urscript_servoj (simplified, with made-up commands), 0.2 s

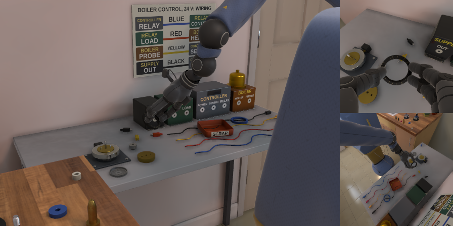R joints 126 13 -125 127 -41 -27 -94, 700 110 878, 58 32 -75, 40 -91 -8, 44, tips 0 -32 176, 15 35 178, -15 35 178. Torso joints 516. Camera -313 679 1295, 80 -50 -33, -53 -85 0
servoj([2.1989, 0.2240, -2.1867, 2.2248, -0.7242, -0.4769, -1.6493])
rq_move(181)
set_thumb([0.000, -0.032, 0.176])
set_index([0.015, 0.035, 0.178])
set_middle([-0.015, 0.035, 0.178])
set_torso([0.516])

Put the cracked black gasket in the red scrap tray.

servoj([2.1865, 0.2963, -2.2167, 2.3033, -0.7527, -0.6257, -1.6267])
rq_move(206)
set_thumb([0.000, -0.007, 0.166])
set_index([0.015, 0.014, 0.172])
set_middle([-0.015, 0.014, 0.172])
